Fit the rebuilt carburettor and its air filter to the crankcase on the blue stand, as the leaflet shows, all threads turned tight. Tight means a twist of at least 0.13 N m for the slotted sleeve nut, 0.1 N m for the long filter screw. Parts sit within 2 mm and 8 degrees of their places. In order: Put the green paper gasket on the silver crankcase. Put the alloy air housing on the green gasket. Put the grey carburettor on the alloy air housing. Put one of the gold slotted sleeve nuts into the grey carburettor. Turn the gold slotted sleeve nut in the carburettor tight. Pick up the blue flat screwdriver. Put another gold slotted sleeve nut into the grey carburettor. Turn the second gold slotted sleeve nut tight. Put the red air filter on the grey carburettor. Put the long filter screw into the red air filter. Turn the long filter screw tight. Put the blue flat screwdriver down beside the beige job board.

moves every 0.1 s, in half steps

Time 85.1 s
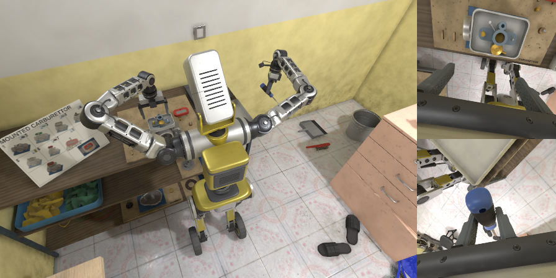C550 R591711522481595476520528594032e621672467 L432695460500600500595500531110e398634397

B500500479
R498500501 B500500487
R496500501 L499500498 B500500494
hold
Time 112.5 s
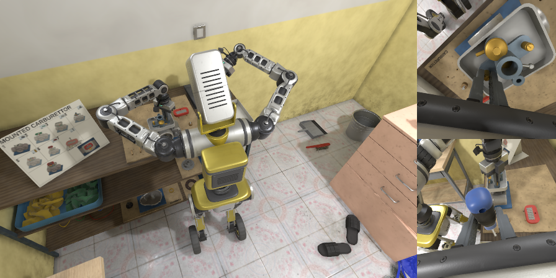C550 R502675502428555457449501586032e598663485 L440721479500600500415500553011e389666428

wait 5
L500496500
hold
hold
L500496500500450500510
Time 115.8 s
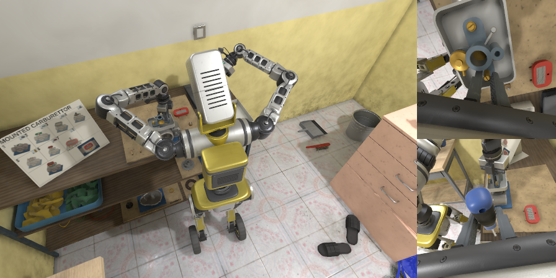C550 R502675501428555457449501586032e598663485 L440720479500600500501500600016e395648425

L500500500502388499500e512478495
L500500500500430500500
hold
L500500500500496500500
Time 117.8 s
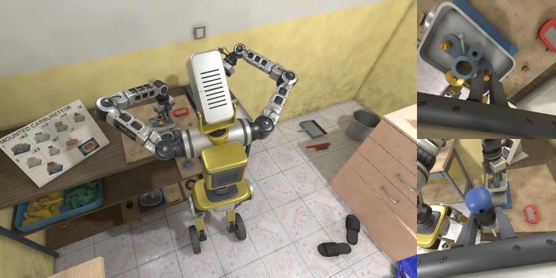C550 R502675502428555457449501586032e598663485 L440721479501600500567499574011e393652425

L500500500500620500500
L500500500500620500500e494514502
L500500500500618500500
L500500500500618500500
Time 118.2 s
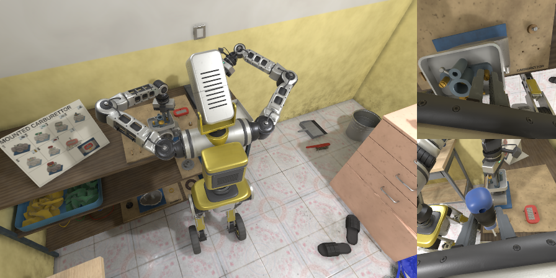C550 R502675501428555457449501586032e598663485 L440721479501600500600499495011e391656426

L500500500500618500500e495514504
L500500500500620500500
L500498500500620500500e497510503
L502498499500618500500
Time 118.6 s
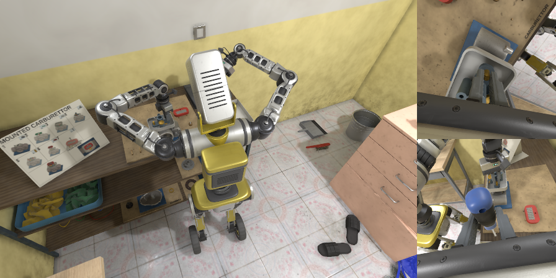C550 R502675502428555457449501586032e598663485 L440721479500600499558499419011e391659427

L502498499500618500500e497512503
L502498499500620500500
L502498499500620500500e497508500
L502498499500618500500
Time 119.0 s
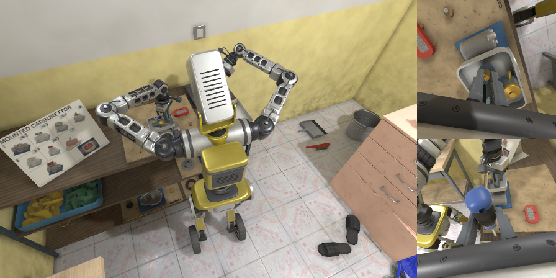C550 R502675502428555457449501586032e598663485 L440721479499600500473499404011e390662427

L502498499500618500500
L502498499499618498500e497506500
L502498499499620498500
L502498499500620500500
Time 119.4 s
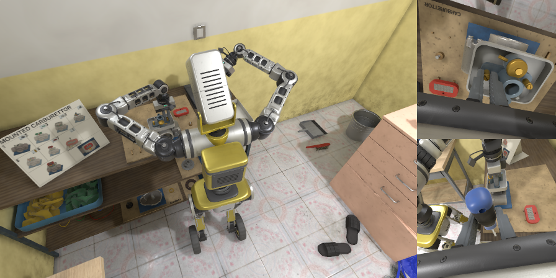C550 R502675502428555457449501586032e598663485 L440721479499600500404499471011e389664428

L500498497500618500500e496510498
L500498497500618500500
L500498497500610500500
L499498498500570500500e499502498
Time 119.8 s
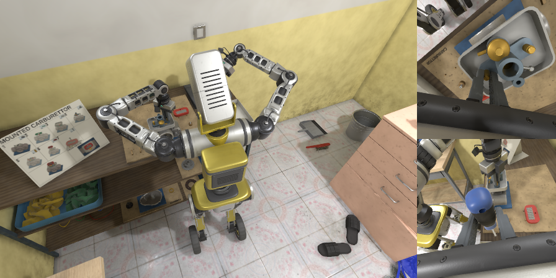C550 R502675502428555457449501586032e598663485 L440721479499600500410499545011e389667428

L499498498500526500500
hold
hold
L499498498500448500510
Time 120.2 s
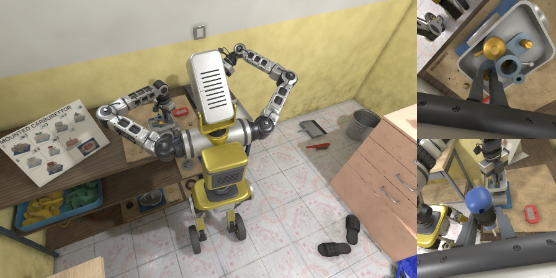C550 R502675502428555457449501586032e598663485 L440721479500600500414499551011e389666428

L499498498499400498505
L499498498499382498500e502490499
L500502500500380500500
L503502500500380500500e504484499
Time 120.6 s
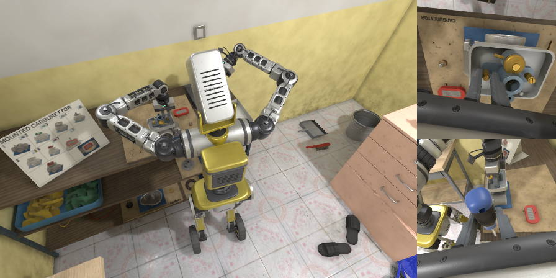C550 R502675501428555457449501586032e598663485 L440721479500600500406500466016e389665427

L500500500500382500500
L500498500500382500500
L500500500500380500500e504486499
L500502500500380500500
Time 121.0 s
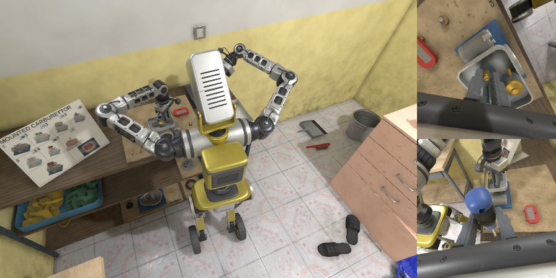C550 R502675501428555457449501586032e598663485 L440721479500600500457500410016e390662427

L500500500500382500500
L500500500499382498500e504488499
L500500500499382498500
L500498500500382500500
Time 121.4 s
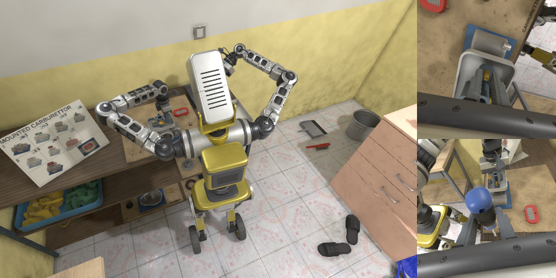C550 R502675501428555457449501586032e598663485 L440721479501600500553500415016e390660426

L500500500498380501500e504484499
L500500500498380501500
L500500500500382500500
L500500500500382500500e505484496
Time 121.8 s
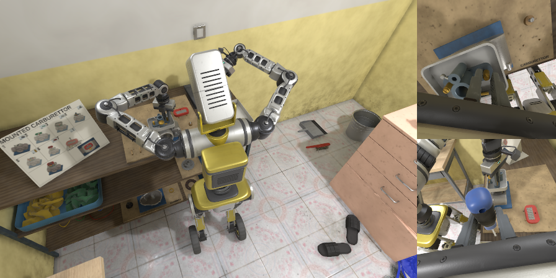C550 R502675502428555457449501586032e598663485 L440721479500600500599500488016e391657426

L500500500500382500500
L500500500500382500500e507482496
L502500499500388500500
L500498500500430500500
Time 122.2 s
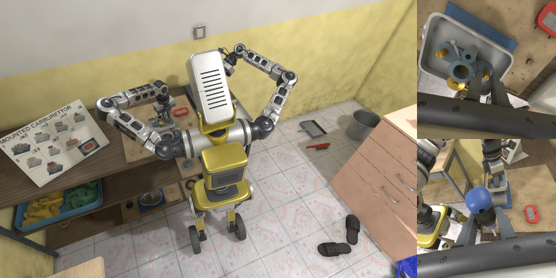C550 R502675501428555457449501586032e598664485 L440721479500600500576500565016e393653426

L500500500500476500500
hold
hold
L500500500500550500484
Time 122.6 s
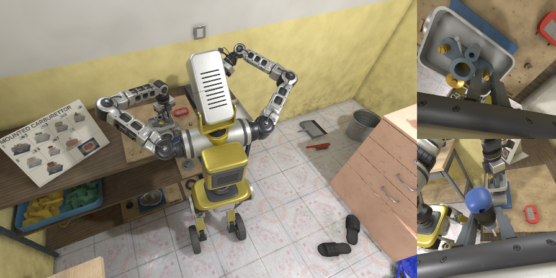C550 R502675501428555457449501586032e598663485 L440721479500600500576500565016e393653426

L499500498500600500500e493514501
L499500498502618499500
L500500500500618500500e494510500
L500500500500618500500
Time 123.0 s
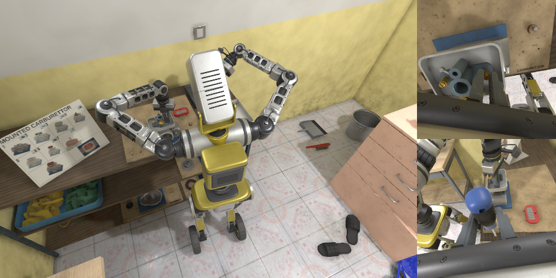C550 R502675501428555457449501586032e598663485 L440721479500600500599500483011e391656426

L500500500500618500500
L500500500500618500500e496512501
L500500500500620500500
L500500500500620500500
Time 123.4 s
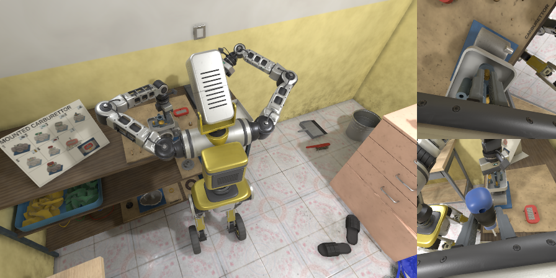C550 R502675502428555457449501586032e598663485 L440721479500600500549500413011e390659426

L500500500500618500500e496510501
L500500500502618499500
L500500500502620499500
L500500500500620500500e497508500
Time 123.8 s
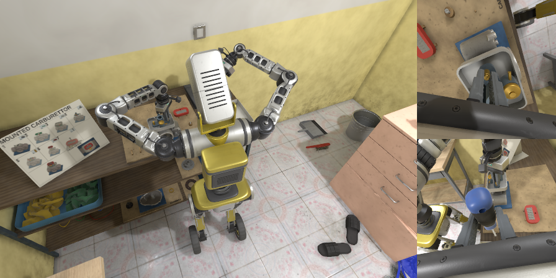C550 R502675502428555457449501586032e598663485 L440721479501600500462500407011e389662427

L500500500501618502500
L500500500501618502500
L500498500500618500500e496512501
L500498500500618500500
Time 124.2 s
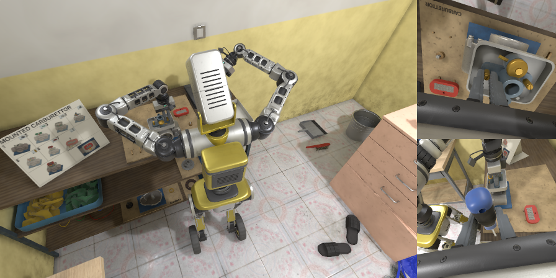C550 R502675502428555457449501586032e598663485 L440721479500600500408500460011e389664427

L500498500500620500500e497506500
L499498498500620500500
L499498498500610500500
L499498498500568500500e499502498
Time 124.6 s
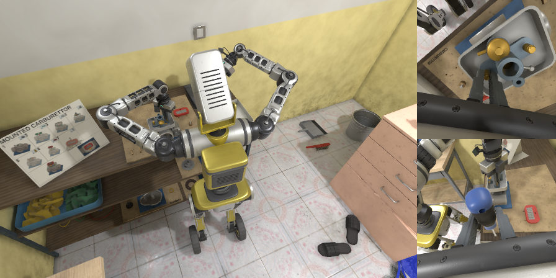C550 R502675502428555457449501586032e598663485 L440721479500600500411500545011e389667428

L499498498500524500500
L499498498500504500500
hold
L499498498500490500510
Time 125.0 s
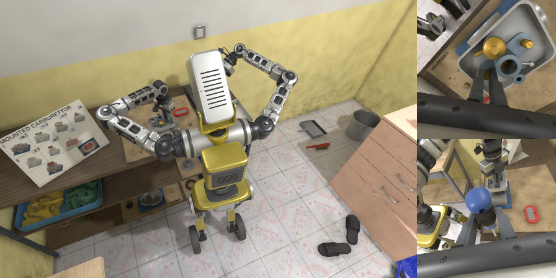C550 R502675502428555457449501586032e598663485 L440721479501600500416501554011e389666428

L499498498500450500505
L499498498500406500500
L500500500500384500500e503484497
L500500500498380501500
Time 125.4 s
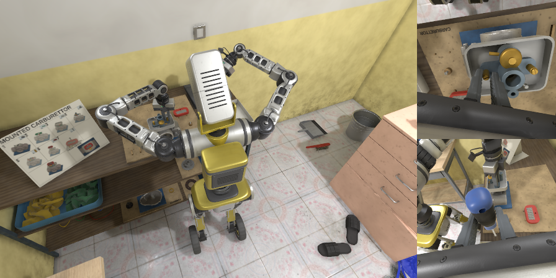C550 R502675502428555457449501586032e598663485 L440721479500600500401500488016e389665427

L500500500498382501500
L500500500500382500500e502492499
L500500500500380500500
L502500499499380498500e503486497
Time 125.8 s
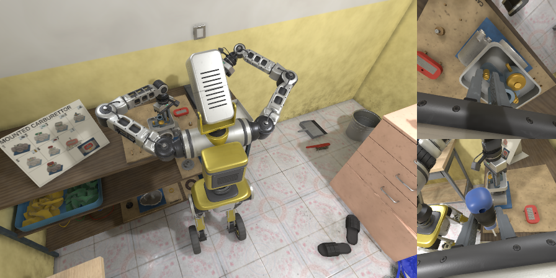C550 R502675501428555457449501586032e598663485 L440721479500600500448500415016e389663427

L500500500500382500500
L500500500500382500500
L500500500500382500500e503486497
L500500500500382500500
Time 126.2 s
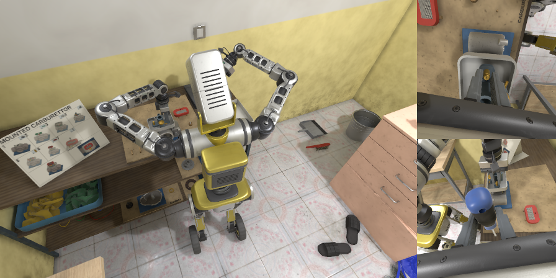C550 R502675502428555457449501586032e598663485 L440721479500600500533500406016e390660427

L500500500500382500500
L500500500499380498500e506484498
L500500500499380498500
L500498500500382500500
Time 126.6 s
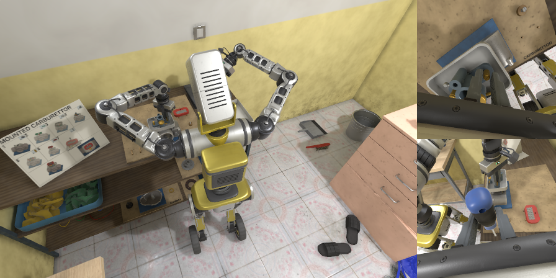C550 R502675502428555457449501586032e598663485 L440721479501600500590500457016e391657426

L500500500500382500500e506484498
L500500500500382500500
L500500500500382500500
L500500500499388498500e506484498
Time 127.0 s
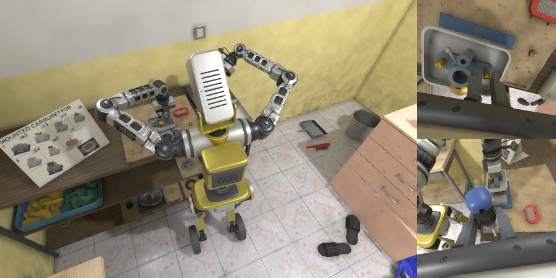C550 R502675501428555457449501586032e598663485 L440721479500600500586500552016e392654426

L500500500499430498500
L500500500500476500500
hold
hold
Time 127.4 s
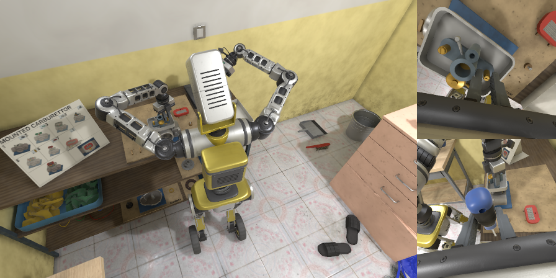C550 R502675501428555457449501586032e598663485 L440721479500600500573500568016e393653425

L500498500500550500484
L500500500500600500500
L500500500500616500500e495514504
L500500500500618500500
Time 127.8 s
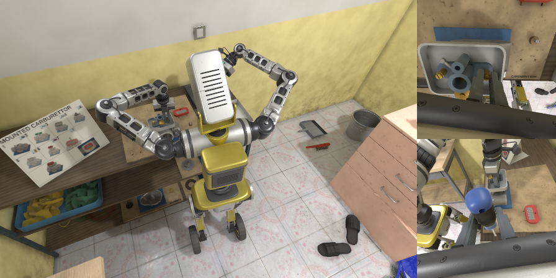C550 R502675501428555457449501586032e598663485 L440721479500600500600500506011e392655426

L500500500500620500500
L500500500500618500500e497512503
L500500500500618500500
L500500500500620500500e497510503
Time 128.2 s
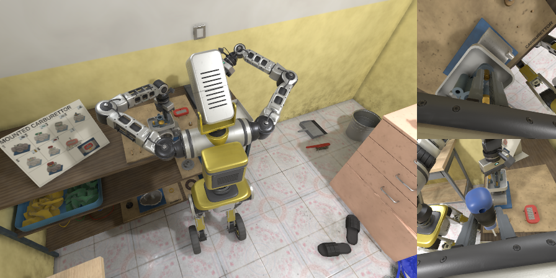C550 R502675502428555457449501586032e598663485 L440721479500600499567500426011e391658427

L500500500500620500500
L500500500500618500500
L500500500500618500500e498510501
L500500500500618500500
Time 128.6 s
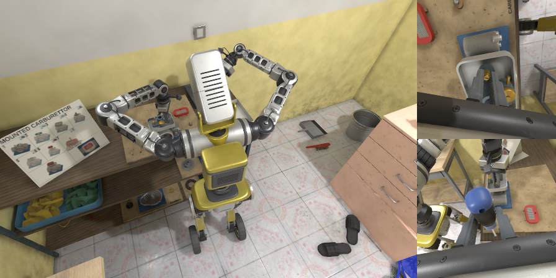C550 R502675501428555457449501586032e598663485 L440721479500600500484499401011e390661427

L500500500500618500500
L500500500500620500500e497506500
L500500500500620500500
L500500500500618500500
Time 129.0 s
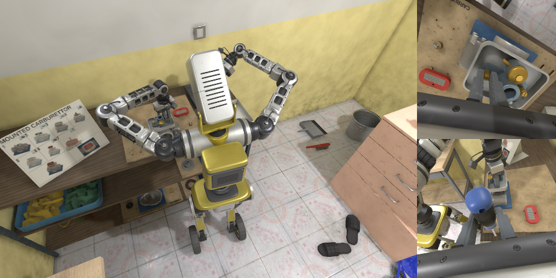C550 R502675501428555457449501586032e598663485 L440721479499600500419499441011e389663427

L500500500500618500500e497508500
L500500500500618500500
L500498500500620500500
L500498500500612500500e496508498
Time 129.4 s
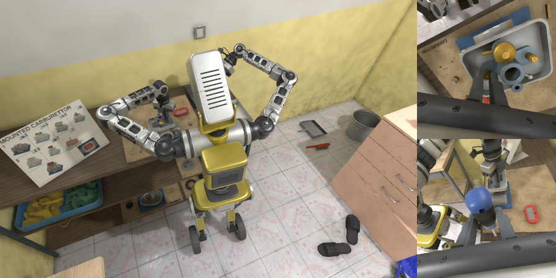C550 R502675502428555457449501586032e598663485 L440721479500600500407499536011e389666428

L500498500500570500500
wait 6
L500496500
hold
hold
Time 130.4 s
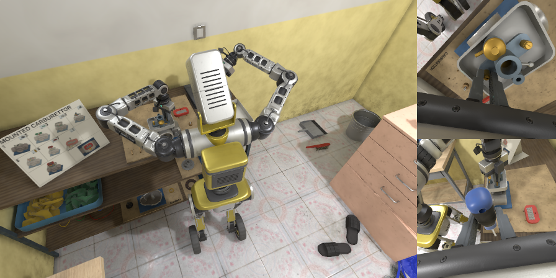C550 R502675502428555457449501586032e598663485 L440721479500600500416500554011e389666428

L500496500500452500510
L500496500500402500505
L500496500502382499500e502486496
L500496500502380499500
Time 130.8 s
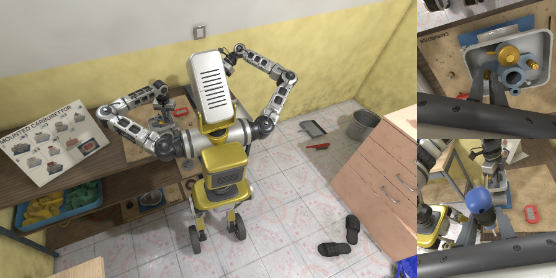C550 R502675502428555457449501586032e598663485 L440721479500600501400500499011e389665427

L500496500500382500500
L499500498499382498500e504488499
L500502500499380498500
L500500500499380498500
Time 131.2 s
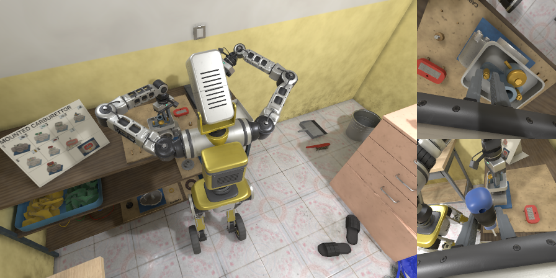C550 R502675502428555457449501586032e598664485 L440720479500600500438500421016e389663427

L500500500500382500500e504486499
L500500500500382500500
L502500499500382500500
L500500500500382500500e504486499
